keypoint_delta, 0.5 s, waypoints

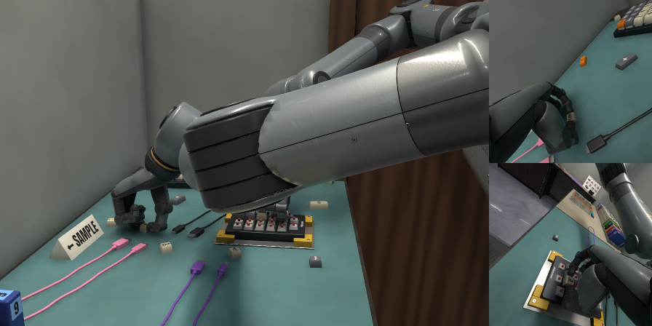R 63 320 830, 0 100 -1, -31 -1 -95, 7, tips 17 29 107, 25 61 109, 6 44 66, -13 42 59. L -181 347 832, 0 100 -1, 90 0 -43, 4, tips 17 -31 107, 25 -60 108, 6 -44 72, -13 -40 64. Camera 348, 0 26 97, 100 0 0

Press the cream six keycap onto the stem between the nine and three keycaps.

R500500500502500504499500496t501500500i500503500m500500508r500499507 L500494500496500502504500498t501496500i500502499m500500494r500499496
